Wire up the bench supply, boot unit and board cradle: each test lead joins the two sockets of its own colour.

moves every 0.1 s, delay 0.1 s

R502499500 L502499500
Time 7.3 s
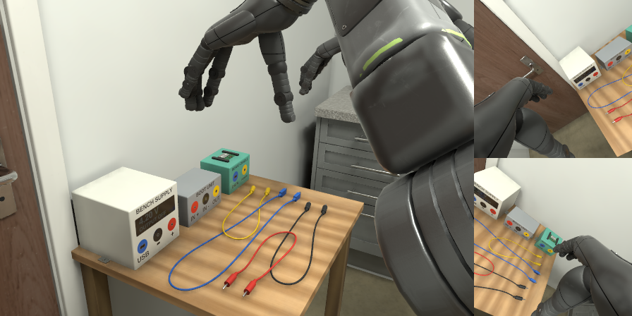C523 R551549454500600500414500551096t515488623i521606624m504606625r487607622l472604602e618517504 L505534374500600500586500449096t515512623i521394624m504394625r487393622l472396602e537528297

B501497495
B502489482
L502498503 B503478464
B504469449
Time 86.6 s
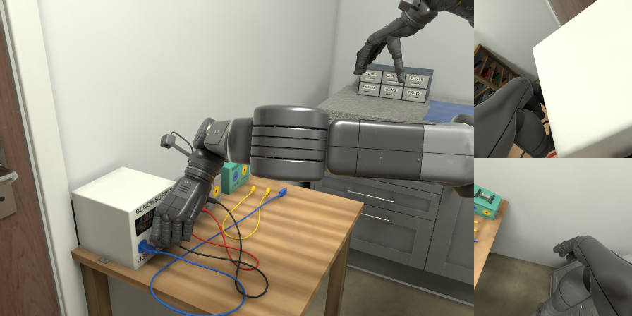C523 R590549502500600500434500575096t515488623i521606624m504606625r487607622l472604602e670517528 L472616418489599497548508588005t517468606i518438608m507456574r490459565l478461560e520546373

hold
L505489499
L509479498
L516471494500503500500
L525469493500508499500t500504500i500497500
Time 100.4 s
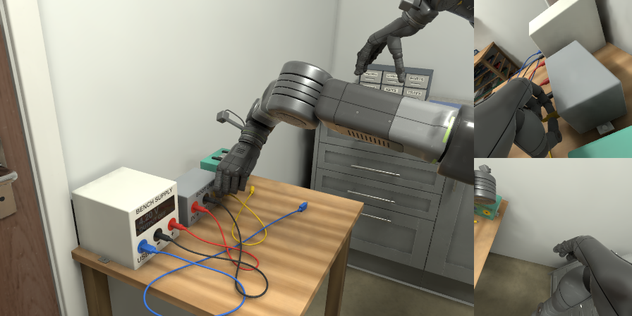C523 R591549502500600500434500575096t515488623i521606624m504606625r487607622l472604602e670517528 L496617467483598491545516588000t517464605i519444607m506455563r490457556l478458551e530543424

L494499505t505474483i506526478
L494498505
L494498505
L493498505
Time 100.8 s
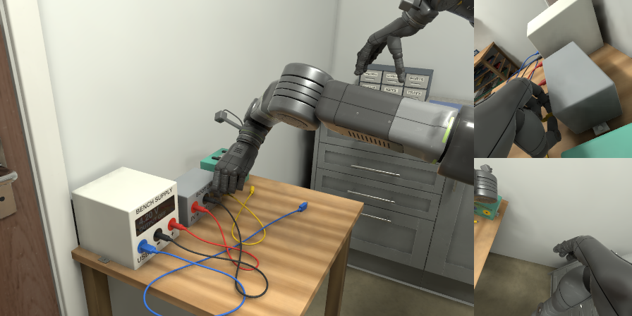C523 R591549502500600500434500575096t515488623i521606624m504606625r487607622l472604602e670517528 L495617468483598490544516588000t516462605i519443608m506455563r490457556l478458551e531544425

Lt506475481i506526479
L494498503t505480487i505521485
L496498501t502493496i501509496
L499498499t501501500i501500500
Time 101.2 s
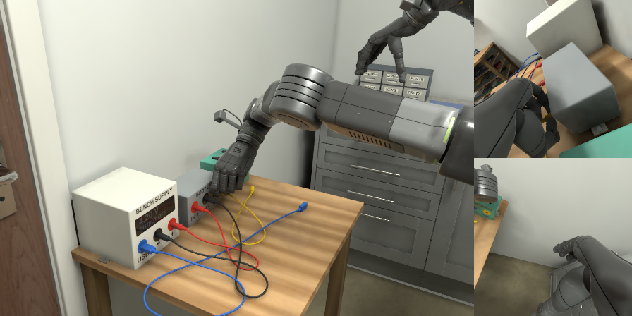C523 R591549502500600500434500575096t515488623i521606624m504606625r487607622l472604602e670517528 L495617468483598491544516588000t514462605i518443608m506455563r490457556l478458551e531545425

L501499498t501501500i500499500
L503499498t501501500i500499500
Lt501502500i500498499
Lt501504500i500497499
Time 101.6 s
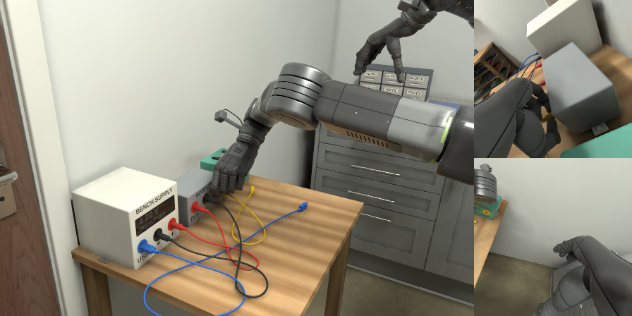C523 R590549503500600500434500576096t515488623i521606624m504606625r487607622l472604602e670517528 L495617468482598491545516588001t515464605i518441608m506455563r490457556l478458551e531544425

Lt500504500
Li499497500m500500501r500500501l500500501
Lt501501500i499499500m500501505r500500503l501502503
Lt502500501m500502507r500501504l501503504
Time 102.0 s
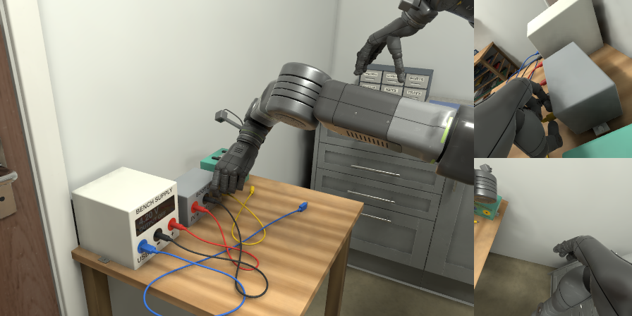C523 R590549502500600500434500575096t515488623i521606624m504606625r487607622l472604602e670517528 L495617468483598491545516588007t515468605i518438607m506455563r490457556l478458551e531544424

L503494499m500502508r500502507l500501504
L506485499m500500506l500501502e501489499
L511476496501504499500m500499504r500500503l500500502e498481491
L518471492501510498500m500500502r500500502e495474478
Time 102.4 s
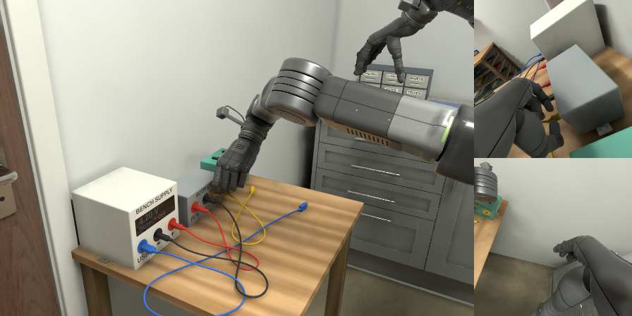C523 R590549502500600500434500575096t515488623i521606624m504606625r487607622l472604602e670517528 L497613467482598491545516588006t517469606i518437608m507457572r490459563l478460556e531542424

L524472494502519496500t500506500i499494500m500500502r500500502l501500502e494473474
L529480504503529493500t500512501i499489500e495477476
L528488516502536491500t498515502i498484501l501500502e498484483
L524495525501538490500t497517509i498483510e500489490
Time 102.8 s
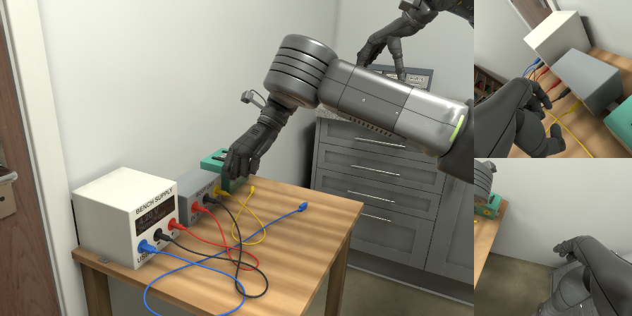C523 R590549502500600500434500575096t515488623i521606624m504606625r487607622l472604602e670517528 L507604468488599499572509569018t517476607i517430608m507457574r490459565l479461558e528531414

L520501529500537490500t498515514i499487514
L519502532499538491500t500511513l500500501
L518505532499536493500i500495506
L518513529500532496500
